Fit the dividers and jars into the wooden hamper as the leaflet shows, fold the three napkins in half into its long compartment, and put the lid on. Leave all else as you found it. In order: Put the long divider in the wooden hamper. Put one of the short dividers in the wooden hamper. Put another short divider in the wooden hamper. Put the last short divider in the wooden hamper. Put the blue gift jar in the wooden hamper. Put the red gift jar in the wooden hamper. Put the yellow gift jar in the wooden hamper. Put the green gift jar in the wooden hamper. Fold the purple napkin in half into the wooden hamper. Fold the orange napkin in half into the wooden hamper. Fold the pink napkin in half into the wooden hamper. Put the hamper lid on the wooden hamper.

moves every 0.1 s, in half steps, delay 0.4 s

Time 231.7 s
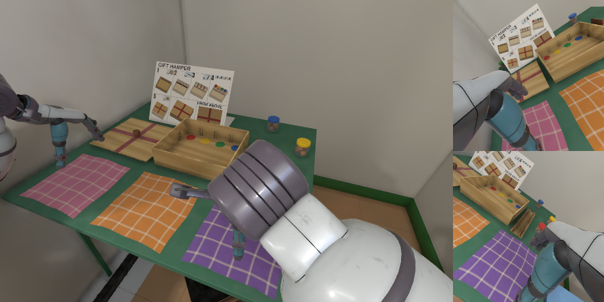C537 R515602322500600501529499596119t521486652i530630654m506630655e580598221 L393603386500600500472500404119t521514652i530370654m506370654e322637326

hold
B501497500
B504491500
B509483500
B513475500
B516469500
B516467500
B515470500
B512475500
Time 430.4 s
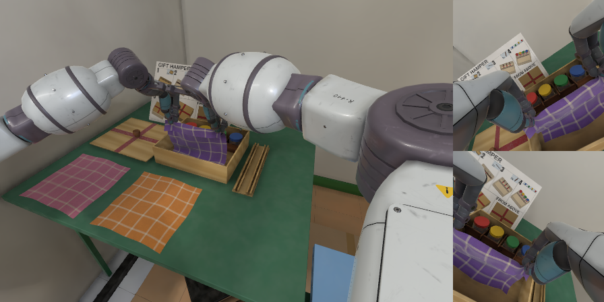C537 R496600415503600507537493593000t521558650i530569654m506565652e555537295 L453600432503600507463507407000t520451654i530436655m506438655e354584338

R495472482 L495474482e491482500
R498484488 L498482488
R498490492 L499490494
L499496498
hold
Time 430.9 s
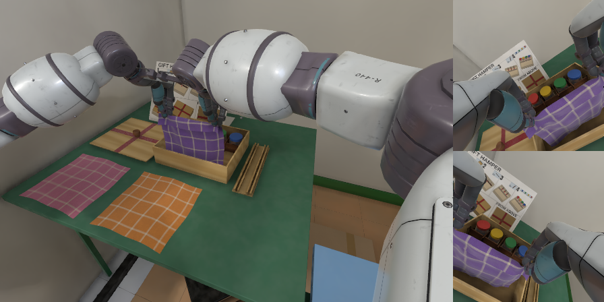C537 R493590408503600507537492593000t521558650i530569654m506565652e557530291 L451590425503600507463508407000t520451654i530436655m506438655e351581338

hold
hold
hold
hold
hold
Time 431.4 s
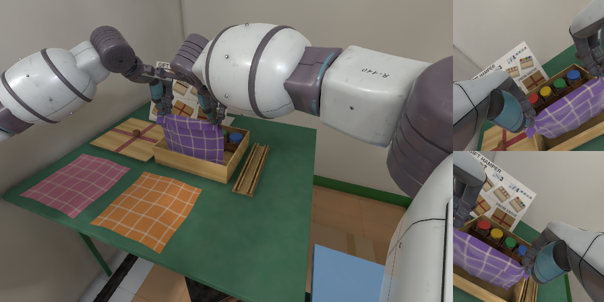C537 R493588406503600506537493593000t521558650i530569654m506565652e558528290 L450588424503600507463507407000t520451654i530436655m506438655e350579338

hold
hold
hold
hold
hold
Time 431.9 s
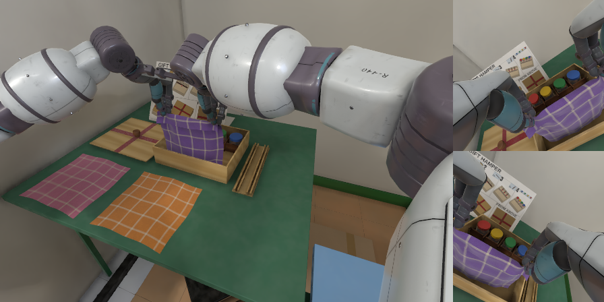C537 R493588406503600506537493593000t521558650i530569654m506565652e558528290 L450588424503600507463507407000t520451654i530436655m506438655e350579338

hold
hold
hold
hold
hold
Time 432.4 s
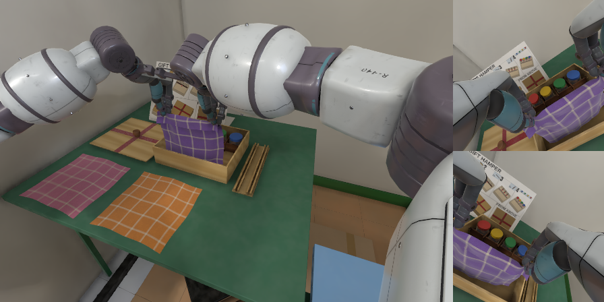C537 R493588406503600506537493593000t521558650i530569654m506565652e558528290 L450588424503600507463507407000t520451654i530436655m506438655e350579338

R499502498 L499502498
R498504497 L499504498
R495508491 L499508498
R494512490 L499512498
R498520497 L500520504
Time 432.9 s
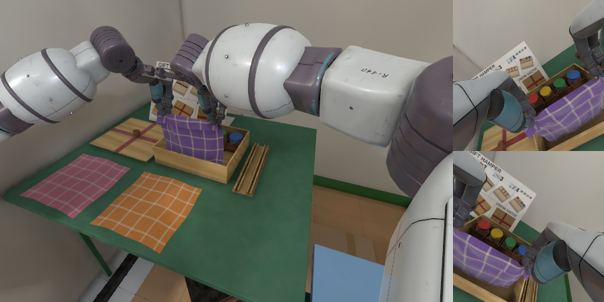C537 R493588406503600506537493593000t521558650i530569654m506565652e558528290 L450588424503600507463507407000t520451654i530436655m506438655e350579338

R502528508 L504526511
R507532517 L507532521
R508534523 L509534525
R510532526 L512532525
R511530528 L512530525
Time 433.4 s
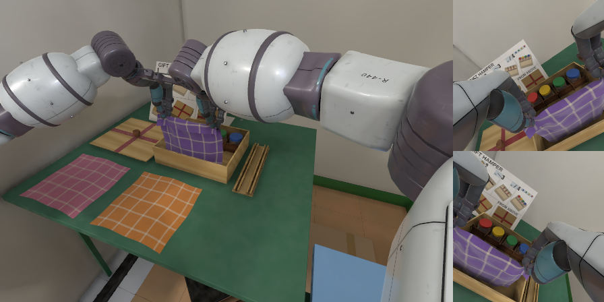C537 R492591405503600507537493593000t521558650i530569654m506565652e558529290 L450591424503600507463507407000t520451654i530436655m506438655e349580337

R513530527 L511530524
R513530527 L509532525
R512532525 L511532524
R511532524 L509532525
R509536520 L510532522e513506502
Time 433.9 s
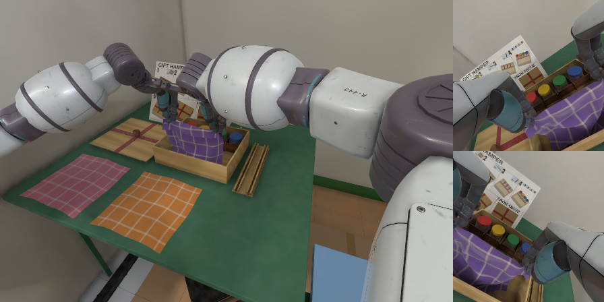C537 R495599411503600506537493593000t521558650i530569654m506565652e557534293 L453599430502600506463507407000t520451654i530436655m506438655e353583338

R509534520 L508536518
R508536518 L507536517
R507538517 L505538513
R504540511 L505540509
R503540505 L502540503
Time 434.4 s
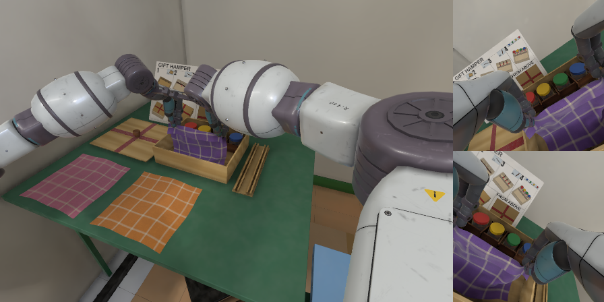C537 R497606417503600506537493593000t521558650i530569654m506565652e554540295 L455607435502600506463507407000t520451654i530436655m506438655e357586339

R498540497 L498540497
R495538491 L495538491
R496536489 L494536490
R497532490 L494530490
R499522494e500504500 L498524492e488506495
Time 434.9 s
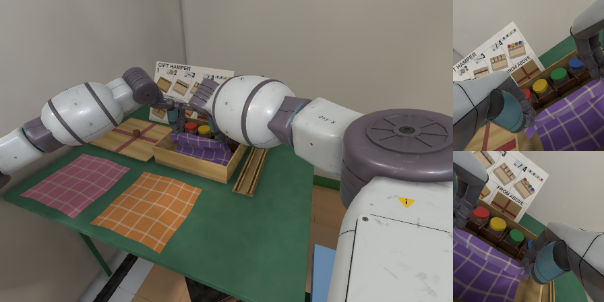C537 R499617420503600506537493593000t520558650i530569654m506565652e553545298 L456617438502600506463507407000t520451654i530436655m506438655e359590339

R498514497 L499514494
R498504497
hold
hold
hold
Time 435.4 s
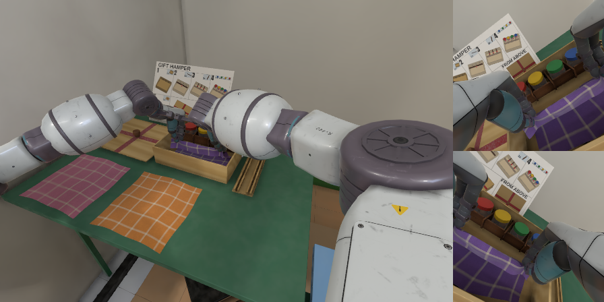C537 R498625418503600506537493593000t520558650i530569654m506565652e554549298 L455625436502600507463507407000t520451654i530436655m506438655e356594337

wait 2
R500502500 L499502498
R499504498 L498504497
R498510497 L496508493
R496512493 L497510490
R497516490 L495514487
R497516490 L493516483
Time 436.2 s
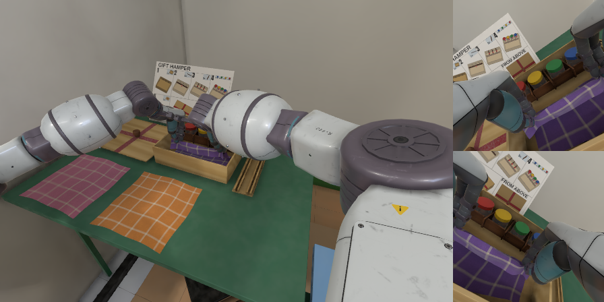C537 R498625418503600506537493593000t520558650i530569654m506565652e554549298 L455625436502600507463507407000t520451654i530436655m506438655e356594337

R498520492 L491518484
R497520495 L495518487
R502518503 L501518497
R504516511 L504518507
R508514518 L506516515
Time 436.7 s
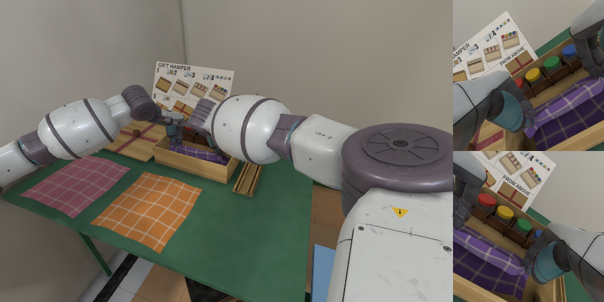C537 R497628416503600506537493593000t520558650i530569654m506565652e554550297 L454628433502600507463507407000t520451654i530436655m506438655e353596335

R508514518 L507514517
R509512520 L508514518
R505512518 L507514517
R504512511 L502516508
R501512502 L500516500
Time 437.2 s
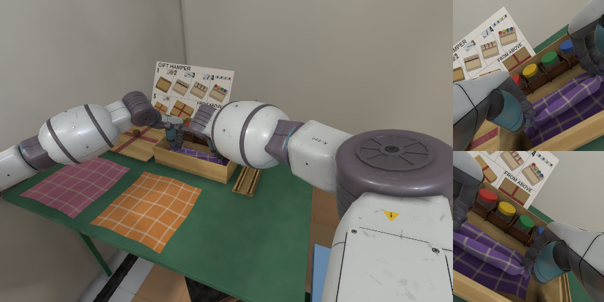C537 R497632417503600506537493593000t520558650i530569654m506565652e553553298 L454632432502600507463507407000t520451654i530436655m506438655e353598335

R499512494 L498514492
R496510489 L496510489
R497508490 L496508489
R497504495 L496506493
hold
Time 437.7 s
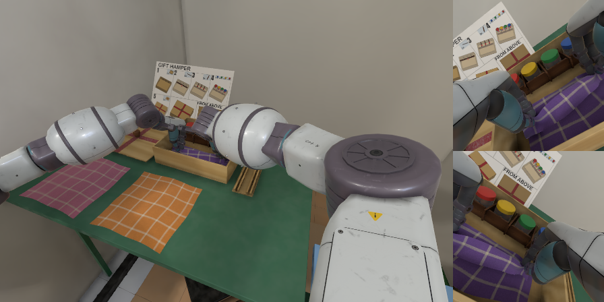C537 R499636421503600506537493593000t520558650i530569654m506565652e551555299 L455636436502600506463507407000t520451654i530436655m506438655e356599335

hold
hold
L500500500
hold
hold
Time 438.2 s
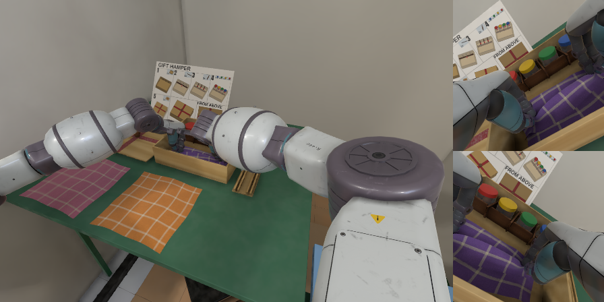C537 R498637419503600506537493593000t520558650i530569654m506565652e552556299 L454638434502600507463507407000t520451654i530436655m506438655e354600334

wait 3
R500498500 L501498502
R501494502 L501494502
R502486503 L502486503
R503480505 L503478505
R504474507 L504472507e507480508
R504472507 L504470507
R505470509 L505470509
R506472510 L505472509
R508472514 L507472512
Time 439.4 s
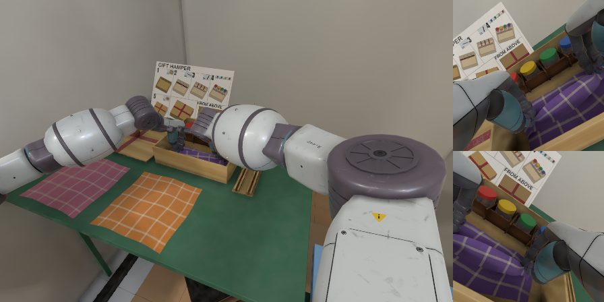C537 R498635420503600506537493593000t520558650i530569654m506565652e552555299 L455636434502600507463507407000t520451654i530436655m506438655e355599335

R508474514 L509474516
R510478517 L511478519
R511482524 L511480524
R511488528 L510486526
R511492528 L511492528
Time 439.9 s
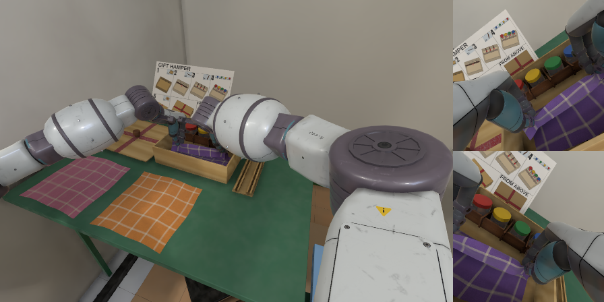C537 R499629422503600506537493593000t520558650i530569654m506565652e551551299 L455629436502600507463507407000t520451654i530436655m506438655e357595336

R511494528 L511494528
R512496525 L512496525
R506506515 L508506514
R500518500 L500518500
R493524488 L493524488
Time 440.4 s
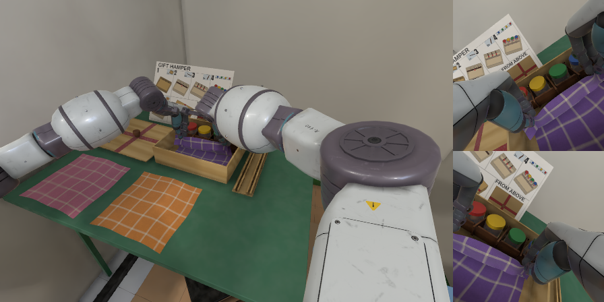C537 R502624427503600506537493593000t520558650i530569654m506565652e548551301 L458624442502600506463507407000t520451654i530436655m506438655e363593339

R491524480 L492522482e475508493
R491520475 L489518476
R491518475 L490516474
R491516475 L488516475
R490518478 L490518478
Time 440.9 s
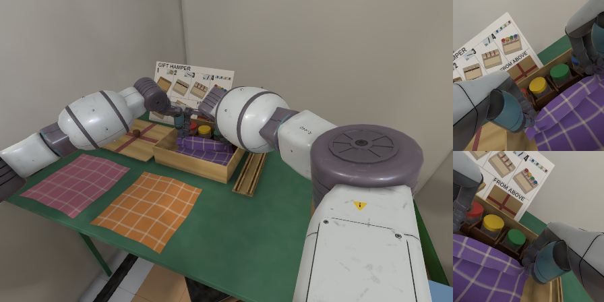C537 R503626430503600506537493593000t520558650i530569654m506565652e547553302 L459626445502600506463507407000t520451654i530436655m506438655e366593339

R496522489 L497520490
R501522502 L501524502
R505524513 L505526513
R507524517 L507526517
R504522507e493506504 L504526507
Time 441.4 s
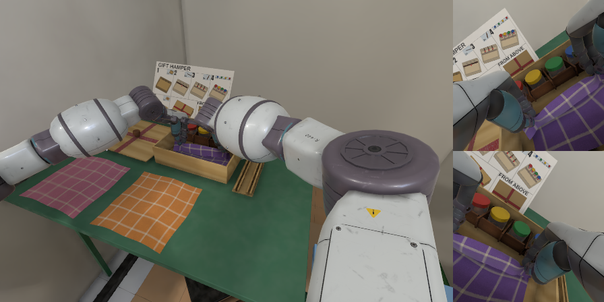C537 R501631424503600507537493593000t520558650i530569654m506565652e550554300 L457630439502600507463507407000t520451654i530436655m506438655e359596337

R497520495 L499524494
R492510482 L490516483
R490506474 L488508475
R490500474 L489504472
R489502476 L489502476
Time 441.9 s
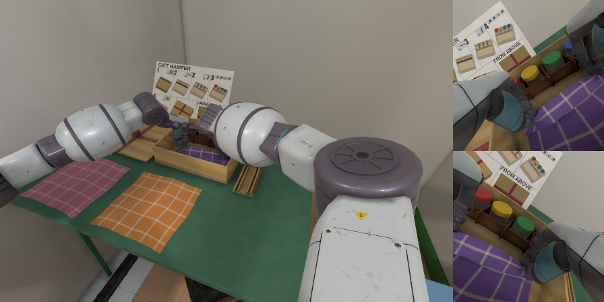C537 R501637426503600506537493593000t520558650i530569654m506565652e549557301 L458637441502600506463507407000t520451654i530436655m506438655e361598337

R493500483 L491500484
R497502490 L497500490
hold
hold
R500500500 L500500500
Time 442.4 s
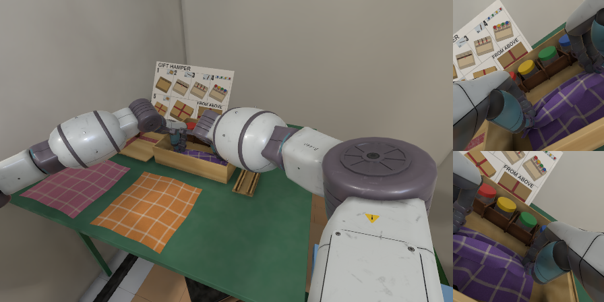C537 R499638421503600507537493593000t521558650i530569654m506565652e551556299 L455639435502600507463507407000t520451654i530436655m506438655e356601334

hold
hold
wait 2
R500500500498500501500 L500500500497500502500
R500498500495500503500 L500498500494500501500
R501496502490500506500 L501494502489500504500
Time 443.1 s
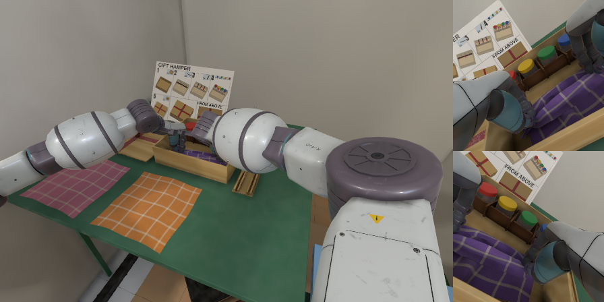C537 R499638419503600506537493593000t520558650i530569654m506565652e552556299 L455639434502600507463507407000t520451654i530436655m506438655e355601334

R501494502483500507500 L499492503483500507500
R500492504477500508500 L502490503478500510500e537468521
R502492503474500510500 L501492502476500511500
R500494504475502512500 L502490503475500512500
R501494502475502512500 L501494502475500512500
R501496502474500510500 L501494502474500510500
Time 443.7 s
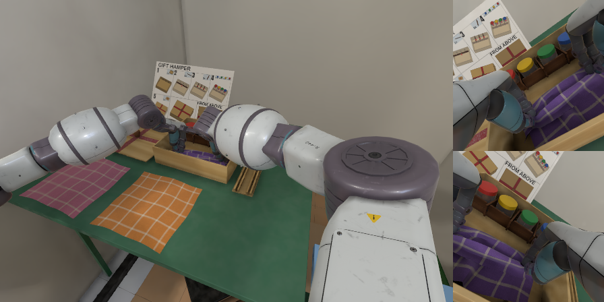C537 R499638419500600500537500593000t520558650i530569654m506565652e551556300 L455638434500600499463499407000t520451654i530436655m506438655e358599336

R501498502474500510500 L500496500475500512500m501511494
R498500501475500509500 L499496498475500512500
R498500497478500510500 L499498494476500511500
R494498490485500506500 L495500487485500506500
R496500484 L493500483
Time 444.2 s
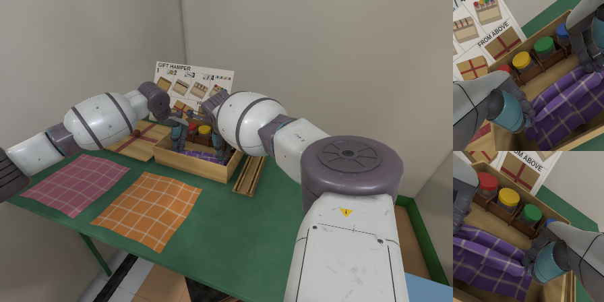C537 R499636419491597477536525590000t520558650i530569654m506565652e543558304 L455636433491597477464476410000t520451654i530436655m505438656e370592341

R494502485503500496500 L491504484504500500500
R496504489509500495500 L493506488508500498500
R499506494510500497500 L496508493510500497500
R499504498508500498500 L501506497507500496500
hold
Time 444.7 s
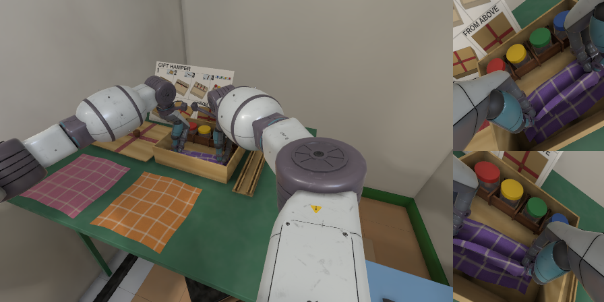C537 R497636417485591462534541585000t520558650i530569654m506565652e537561307 L454636430485591462466460415000t519451654i530436655m505438656e378588343

hold
hold
L500500500t505470488m502510494
Rt503507497i499491496m500502500 Lt504481492i499510495m502503496
Rt502489502i499504499m500509501 Lt503501498i500494499m501490498
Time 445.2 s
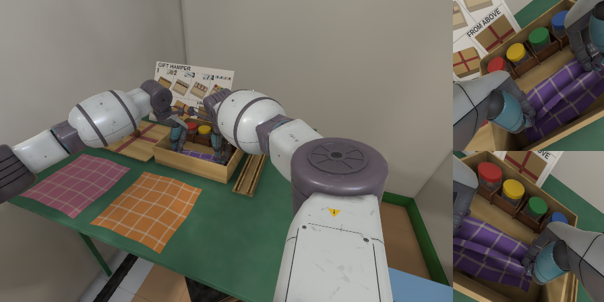C537 R497637415487594468535534587000t520558650i530569654m506565652e542560305 L453637429487594468465466413000t519451654i530436655m505438656e372591341

Rt501476503i500512500m500515502 Lt502516500i500484501m501486500
Rt500478503i500514501m500513502 Lt502518501i500482500m500482500
Rt500485502i500510502m500510502 Lt500515501
Rt500494501i500504501m500505501 Lt500506500i500495499
Lt500501500
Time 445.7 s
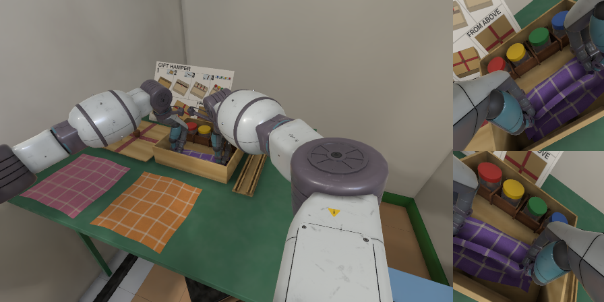C537 R497637415487594468535534587000t521557650i530568653m506568652e542560305 L453637429487594468465466413000t520450653i529434655m506434654e372591341

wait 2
Lm500501500
hold
R500498500 L500498500
R500496500 L500496500
R500496500
